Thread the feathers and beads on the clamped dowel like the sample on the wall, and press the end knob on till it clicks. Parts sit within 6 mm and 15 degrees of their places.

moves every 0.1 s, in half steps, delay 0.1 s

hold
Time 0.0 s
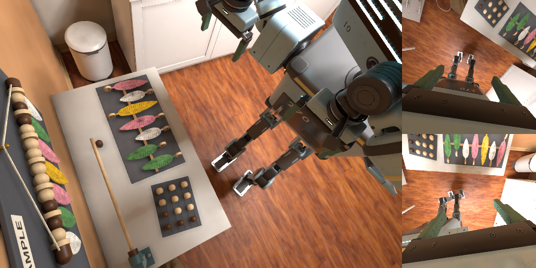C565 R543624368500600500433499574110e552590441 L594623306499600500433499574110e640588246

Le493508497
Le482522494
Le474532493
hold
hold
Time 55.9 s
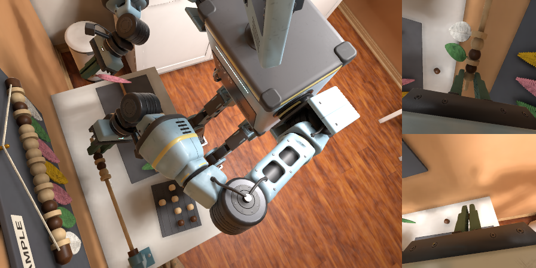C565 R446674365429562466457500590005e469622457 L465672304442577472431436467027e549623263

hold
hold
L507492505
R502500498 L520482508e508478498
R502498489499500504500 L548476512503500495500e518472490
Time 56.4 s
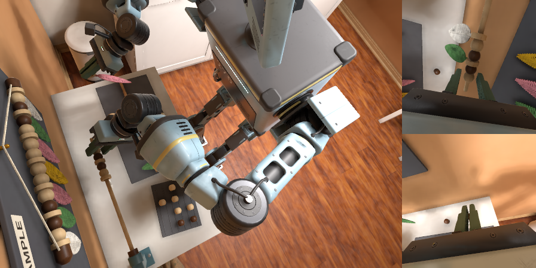C565 R446674365429562466457500590005e469622457 L466672304442577472431436467036e550623262

R503496475496500509500 L575484515506500489500
R508492449491500516500 L592506509508502482500
R511488426489500523500 L600534499509504476500
R513486409486500530500 L595558484512506471500
R514484403484500532500e484510375 L586574471514508468500
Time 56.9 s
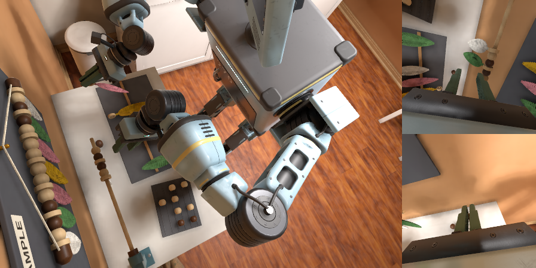C565 R447672354422551463457500590005e465623444 L486671306451584477423446465036e558619256

R516486403484500532500e495502370 L576582465513508466500
R516486403484500532500e513468360 L572584464513508466500
R517488406486500530500e534450352 L570584465513510466500
R516488413489500527500e545456368 L568582463513510466500
R520492428492500518500e536486402 L564580466512508469500
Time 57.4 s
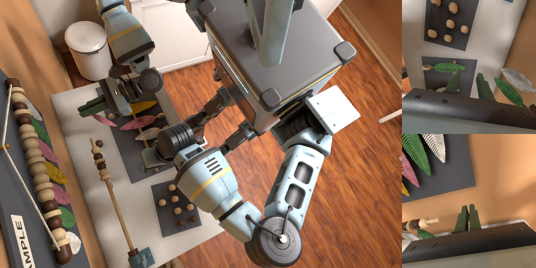C565 R451668327411519458457500590005e466618407 L507693297478597491408476468036e570631245

R519494443494500509500e524504438 L559574469509508474500
R515502464 L548566477506506480500
R510498478 L533548483504502489500
L522536487503500493500
R502500498 L513522493
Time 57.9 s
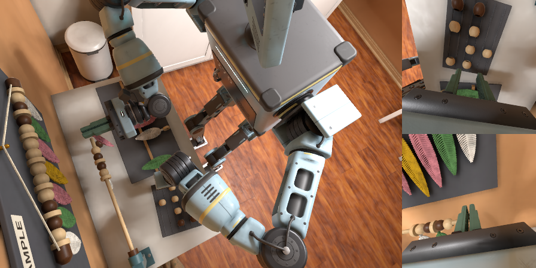C565 R455667313410509457457500590005e472617390 L521712289499600499404499472036e579640241

L505510497
hold
hold
hold
R502500498
R501500496
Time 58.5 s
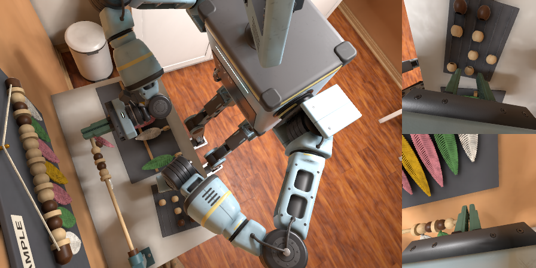C565 R456667313410509457457500590005e472617390 L522715288500600500404500472036e580642240

R503500493
R504500491
R506500489
R506500491
R504500491
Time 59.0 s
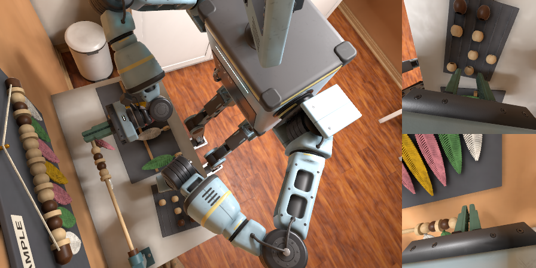C565 R457667311410509457457500590005e473618388 L522715288500600500404500472036e580641240

R502500491
R503500495
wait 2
R500500500
R500500498 L500502500
R503500493e510494488 L500510500
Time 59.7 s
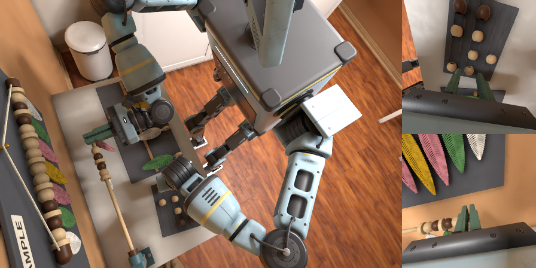C565 R458667309410509457457500590005e474618387 L522715288500600500404500472036e580641240

R506500489500500500512e513492483 L500518500
R504500491e510492488 L500524500
Re503500495 L502530500500502500500
L500522498
L500514500
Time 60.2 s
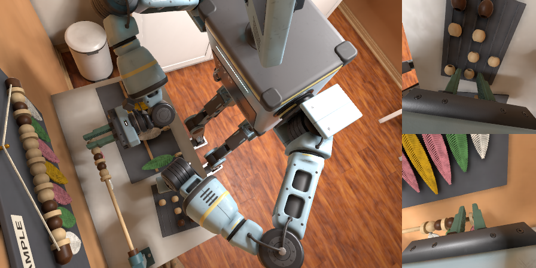C565 R458667307410509457457500590017e476617384 L522720288500600500404500473036e579644241

L500510500
R502500500 L500504500500500500464
R511500506
R523500513e510482490
R534502527503500495500e513472493
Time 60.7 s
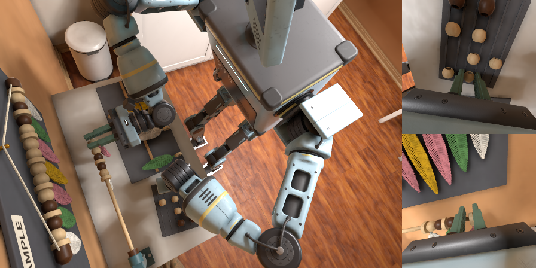C565 R459667308410509457457500590017e476617384 L522722288500600500404500473023e579645241

R539502541508500488509e504472509 Le500500500
R525502552512502479500 L498500500
R508510558514502470500
R498508560516500468500
R496512560516498468500 L500498500
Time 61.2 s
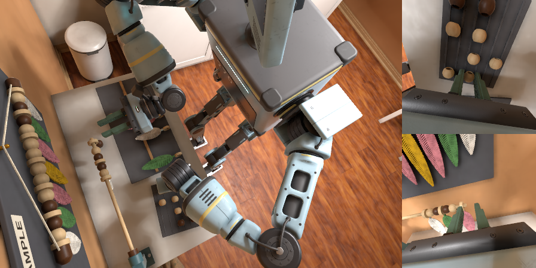C565 R466668319412525459457500591026e475609391 L522722288500600500404500473023e579645241

R493520563515500466500 L500486500
R487526564517500466500 L498468500
R479536566517500466500 L491444506498498502500e500466498
R476544569515500466500 L483426514497498507500e492458502
R472548569516500468500 L458424533495496515500e470462513
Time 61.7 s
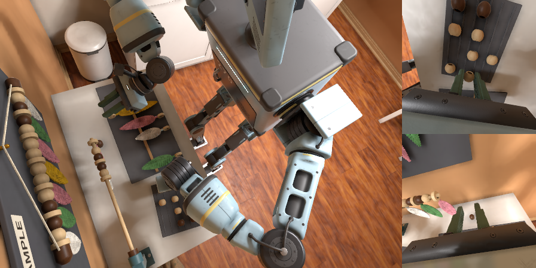C565 R463674337426558465457500590026e468607414 L521715288499600499404499473023e579641240

R470552570516500468500 L435432551490494522500e444468526
R470552570515500466500 L425438561489492527500e434468535
R470552570515500466500 L424440563490492529500
R471550567516500468500e499542574 L424442563488492529500
R473546563514500470500e501544563 L421440562488492529500
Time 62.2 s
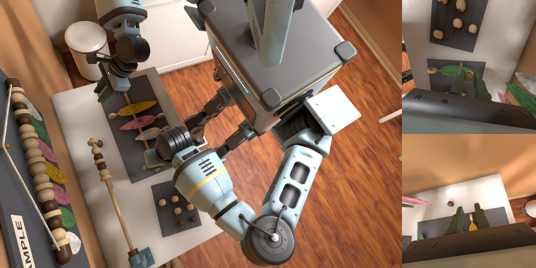C565 R455689356449582475457500590026e467612438 L506697302479597491408477468023e566632247

R477538554511500477500 L421440562490492529500
R481530543510500481500 L421440560490492531500
R488522529507500486500 L417444550488494529500
R493512516505500493500 L408446540489494527500
R497506507 L402458521490496522500
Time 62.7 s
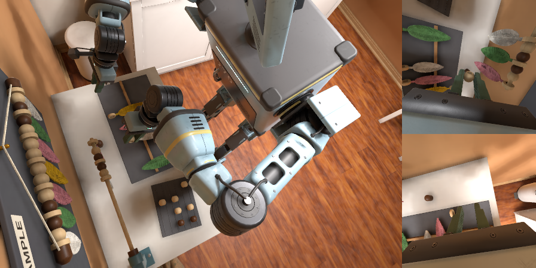C565 R450699370468593484457500590026e467620450 L484680318455587479420450466023e548624264

L402470500492498520500
R500500500500500500500 L419482483495500513500
L437490474496500509500
L464496475e500494502
L488498480e505492495
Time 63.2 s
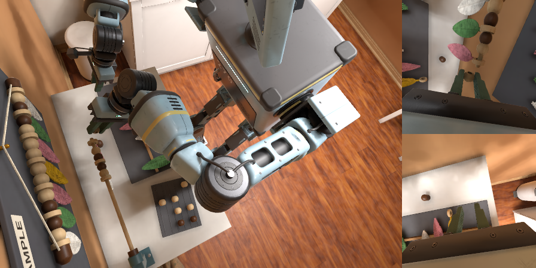C565 R450699371469594485457500590026e467620451 L461672319443577472430436467023e541623274

L498498488e505500493
hold
L500500498
hold
L502500500500500502500
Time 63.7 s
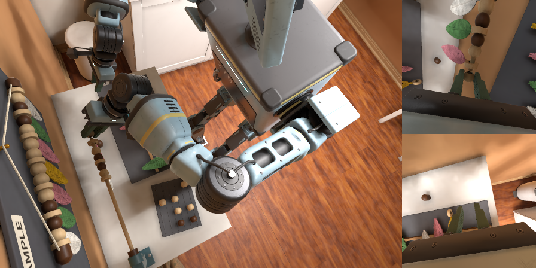C565 R450699371469594485457500590026e467620451 L459672316442577472431436467023e541622273

L502500498
L503502493
L505502493
L505500493
L504498491
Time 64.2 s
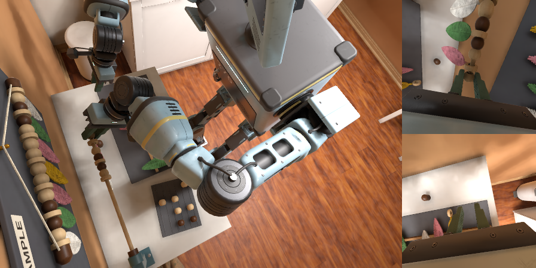C565 R450699371469594485457500590026e467620451 L460672315441576473431435467023e542622272

L504500489
L504500491
L505500493
L503500495
hold
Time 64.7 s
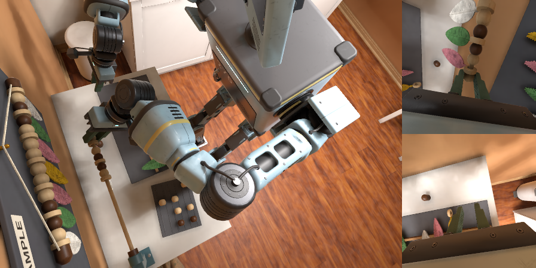C565 R450699371469594485457500590026e467620451 L461672312441576473431435467023e544622270

hold
L504500491
L507500484
L507500484
L506500489500500500513
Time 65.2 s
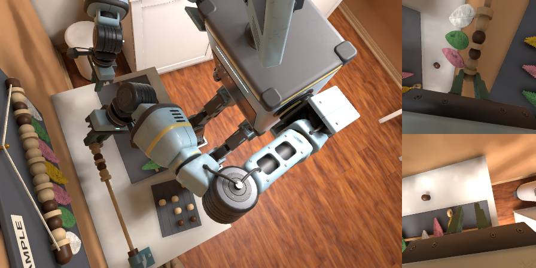C565 R450699371469594485457500590026e467620451 L462672310441576472431435467023e545622268

hold
hold
hold
R500500498 L500498502
R504506491502500498500 L507490505
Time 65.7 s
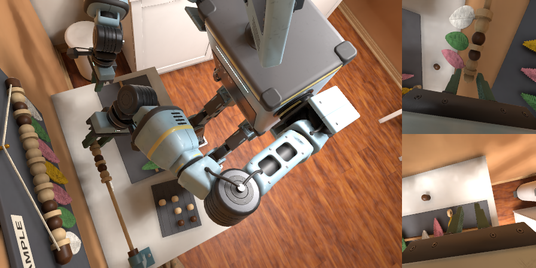C565 R450699371469594485457500590026e467620451 L462672309441576472431435467036e546622267

R508512482503500493500 L520482508500500498500
R515520464506502489500 L545478511503500495500
R524530448507502486500 L571482516506500491500
R528538441507502484500 L592502509507500484500
R527540443507502484500 L602524499508502478500
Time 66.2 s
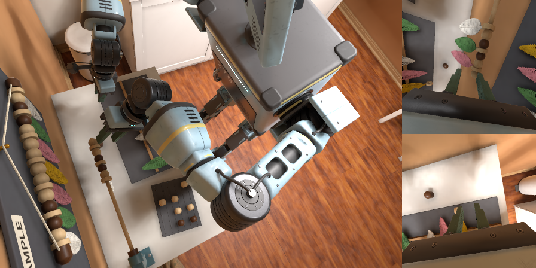C565 R454705362477597490458500591026e464621440 L474668312445580474428440466036e549619264

R521538455504502489500e493514436 L599544487509504476500e542512456
R515534466503502495500 L593558478511506473500e547522451
R508524480502500498500 L586566470512508471500e549530453
R504516491 L583572466512508471500e552538454
R501506496 L580572464510508471500e552536458
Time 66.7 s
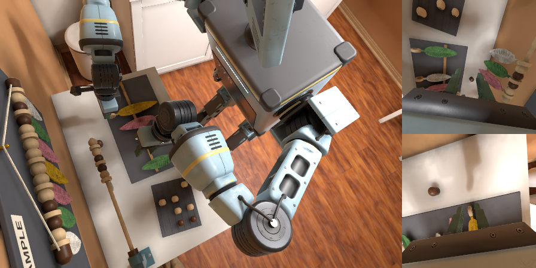C565 R458714352484599493459500591026e462625425 L500682306465592485414461466036e561623252

L583574466510508471500
R500500500 L581568466511508473500
L580568464511506473500
L575568466511506473500
L567564469510506478500
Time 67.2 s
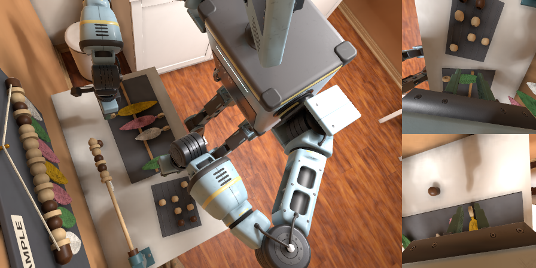C565 R458714351484599493459500591026e462626424 L522702296489599496405488470036e576634242

L552554477507504484500
L539544483502502489500
L525532491501502496500e514510497
L511520496
L503508497500500500500
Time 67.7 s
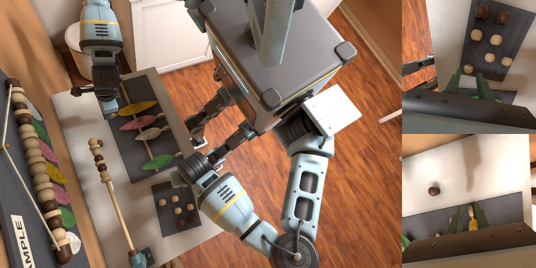C565 R458714352484598493459500591026e462626424 L533714291499600500404500473036e586641238

L502504500
L500500500
hold
R500502500 L500500500
R498514498 L500510500
R494526499 L500520500
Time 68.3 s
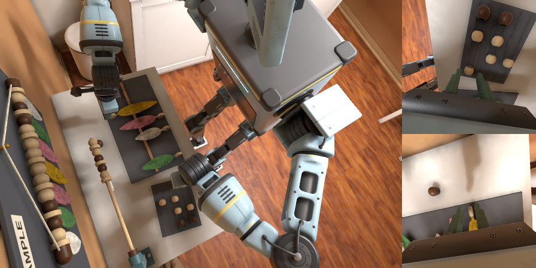C565 R458714352484598493459500591026e462626424 L533715291500600500404500473036e586641238

R496534499 L500526500
R498534498 L500526500
R498528500 L500522500
R498520500 L500516500
R500512500 L500510500
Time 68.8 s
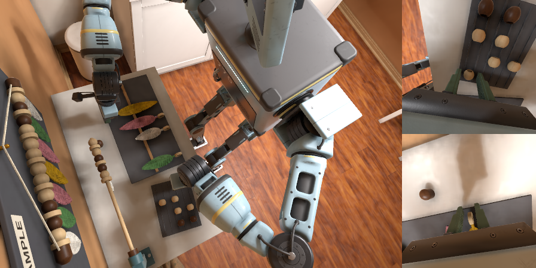C565 R457722351484599493459500591026e462631422 L533721291500600500404500473036e586644238

R500506500 L500504500
R500502500
L500500500
R500500500500500500474 L500500500500500500464
hold
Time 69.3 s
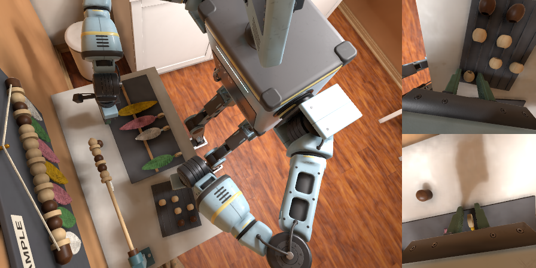C565 R457724351484598493459500591026e462632422 L533722291500600500404500473035e585645238

hold
hold
R500498500 L500498500
R500490500 L500488500
R500474500 L498472500
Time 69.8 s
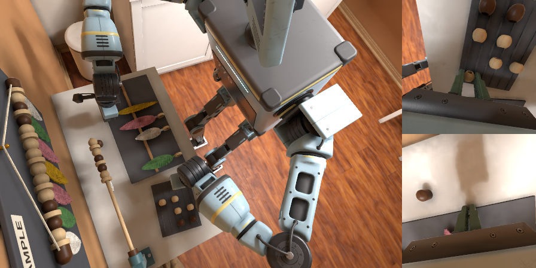C565 R457724351484598493459500591006e462632422 L533722291500600500404500473023e585645238

R500450502498500502500 L493448504498500500500
R497430507497500505500 L484430510497498503500e490460500
R490420521495500513500 L458428525496496511500e469458509
R485418534489498523500 L435436538494494520500e445466522
R482424539485498528500 L420444548490494522500
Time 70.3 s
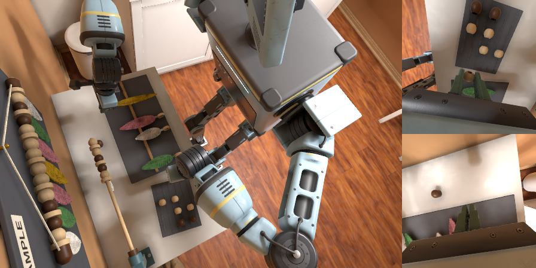C565 R455707354476597489459500591005e463623428 L527706295494600498405493471023e582638239

R481428537486498530500 L417446550489494525500
R482434530486500532500e518470555 L417450550489494527500
R481436525486500532500e517480552 L414448549491492526500
R481440518486498532500e515490544 L416448548491492526500
R481448514486500530500e512496538 L416448548489494527500
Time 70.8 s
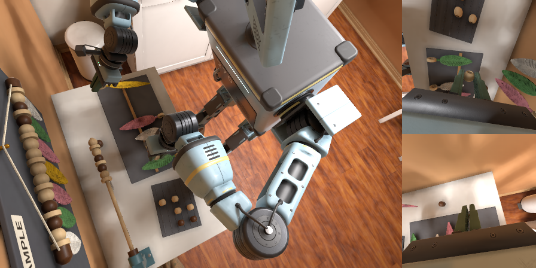C565 R450688363450583476457500590005e467615446 L504691309471595488411469466023e563630250

R483452508485500528500e510498529 L414446549489494527500
R486458503487500527500 L413448545491494524500
R488468502490500522500 L409454536490494522500
R490472502492500518500 L403456525490496522500
R492482502494500511500 L404466508492498520500
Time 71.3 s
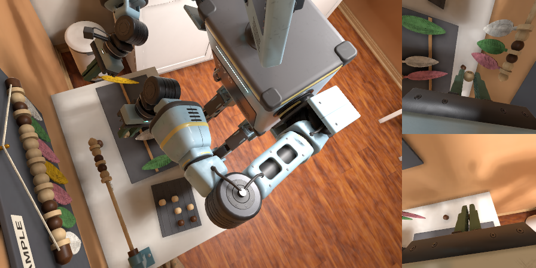C565 R447676365432566468457500590005e470615454 L480677321452584477423446465023e547624266

R496490501495500507500 L408476491493498516500e478492533
R498496498 L424486479496500511500
L444492475498500509500
L468496474497500505500
R502500500 L488498480
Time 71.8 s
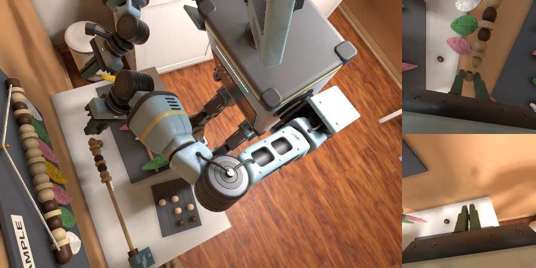C565 R445674365429561466457500590005e470616455 L460672318443577473430436467023e541622274

L498500488
L501500496500500502500
hold
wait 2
L502500498
L501500496
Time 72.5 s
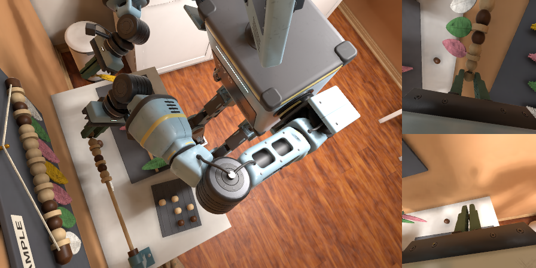C565 R446674365429561466457500590005e470616455 L459672316442576472431435467023e542623273

L503500493
L505500493
L504500491
L504500491
L504500491
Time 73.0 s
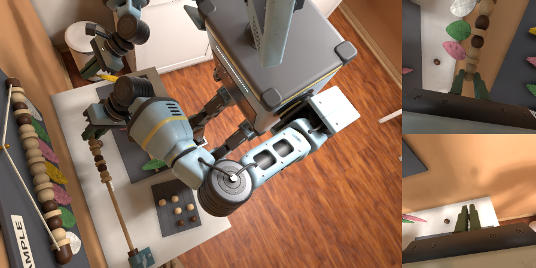C565 R446674365429561466457500590005e470616455 L460672314442576472431435467023e543623271

L504500491
hold
hold
hold
L508500488
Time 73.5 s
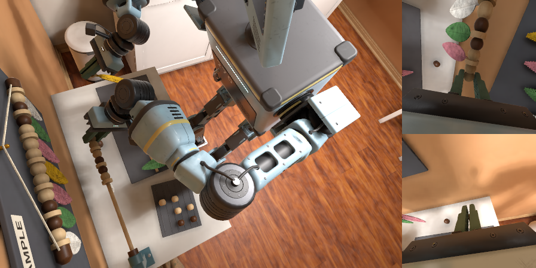C565 R446674365429561466457500590005e470616455 L461672312442576472431435467023e544623270

L513500475
L517500464
L517502464
L515502472500500498500
L509500484500500498513
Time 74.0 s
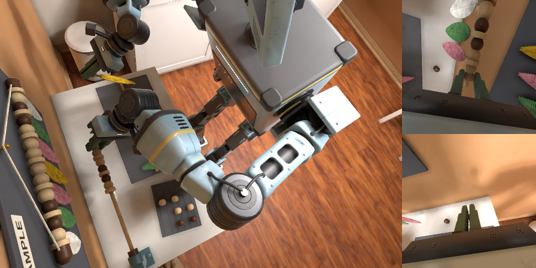C565 R446674365429561466457500590005e470616455 L464672306441576472431435467023e548623264

L504500491
hold
hold
L500498502
L507490505
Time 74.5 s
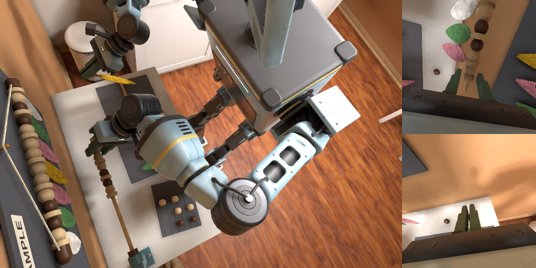C565 R446674365429561466457500590005e470616455 L465672303442577472431436467036e550623263

R500500498 L520480508502500500500
R502498489499500504500 L548478512503500495500
R505496474496500509500 L577484514506500489500
R508492449493500516500 L595510502508502482500e540486467
R509488427489500523500 L599536485511504475500e548504457
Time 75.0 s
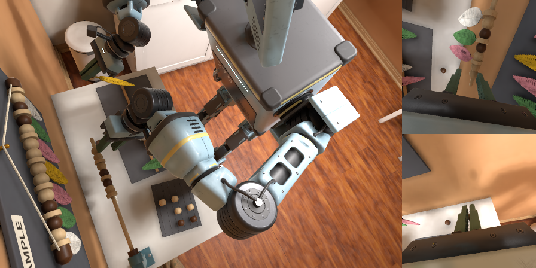C565 R446674362427558465457500590005e469615452 L475668306445579474428439466036e553620260

R511486410486500530500e479500384 L587560465512506469500e549528453
R514486403484502532500 L571576450513508466500e550540455
R516484401482500532500 L559582442513510466500e554540456
R516484403484500532500 L557584439513510466500
R517486406486500530500e520500375 L555582441513508466500
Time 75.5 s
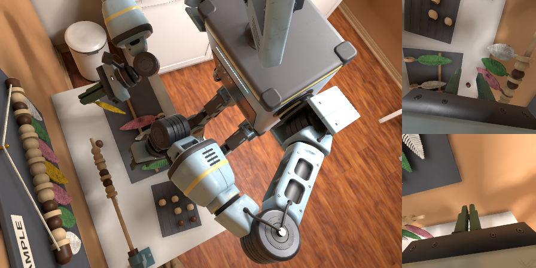C565 R449670338414532459457500590005e464617421 L497684296467593486413464466036e567626247

R518490412487500527500e535484378 L553582442514508468500
R519492426492500518500e535488405 L550578444512508471500
R519494443496500509500e525504435 L546572447509508474500
R513500465 L536562460506506480500
R508502480 L528554469504502489500
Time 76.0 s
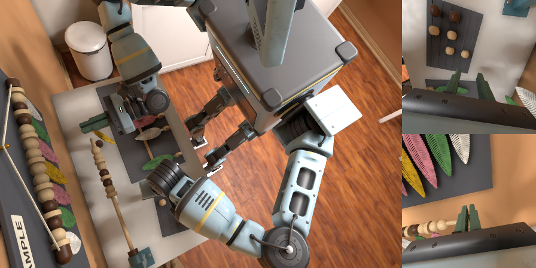C565 R454666316410509458457500590005e471616393 L510706280494600498404494471036e578637241

R506496489 L516534480501502496500
L510522488
L503510495
hold
hold
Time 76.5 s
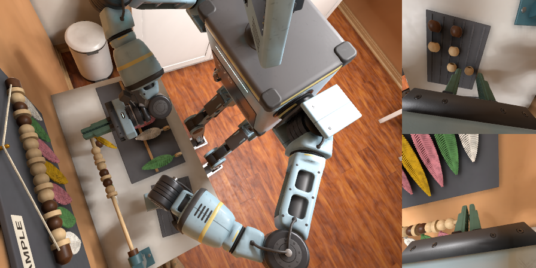C565 R456667313410509457457500590005e472617390 L514715275500600500404500473036e581641240

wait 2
R498500500
R496498499
R499498496498500502500
R503500493
R504502491500500500500
